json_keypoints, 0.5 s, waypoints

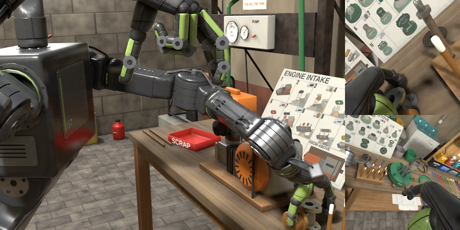R 350 -319 398, 0 0 -100, 100 0 0, 96, tips 15 -12 123, 23 106 124, 6 106 125, -10 40 67, -21 39 60. L 607 -24 41, 1 10 -99, -85 -53 -6, 88, tips 15 4 124, 24 -100 125, 6 -98 125, -10 -40 66, -21 -39 60. Base. Camera 402 -804 474, -11 96 -26, 99 10 -4
{"right": {"points": [350.3, -319.1, 518.0, 292.0, -318.9, 398.2, 408.0, -319.0, 397.9], "thumb": [15.1, -12.3, 123.0], "index": [23.2, 105.5, 124.3], "middle": [6.1, 106.3, 125.3], "ring": [-10.1, 39.6, 66.7], "little": [-21.1, 38.7, 60.0]}, "left": {"points": [606.5, -36.4, 159.9, 561.5, -52.6, 37.3, 653.3, 4.2, 43.8], "thumb": [15.4, 4.0, 123.8], "index": [24.2, -100.3, 125.2], "middle": [5.9, -98.0, 125.2], "ring": [-9.7, -40.4, 66.3], "little": [-21.0, -38.8, 60.0]}, "base": [0.0, 0.0, 0.000]}

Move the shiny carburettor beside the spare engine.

{"right": {"points": [350.5, -318.9, 518.0, 292.2, -319.0, 398.1, 408.2, -319.1, 397.8], "thumb": [14.9, -12.0, 123.1], "index": [22.6, 105.6, 124.2], "middle": [5.4, 106.3, 125.3], "ring": [-10.2, 39.7, 66.6], "little": [-21.4, 39.0, 60.6]}, "left": {"points": [606.4, -35.9, 167.0, 569.8, -46.8, 45.0, 644.8, -0.4, 50.3], "thumb": [17.5, -41.9, 120.0], "index": [22.6, -76.9, 127.5], "middle": [5.8, -75.7, 123.3], "ring": [-9.7, -40.3, 61.2], "little": [-20.5, -38.8, 56.1]}}
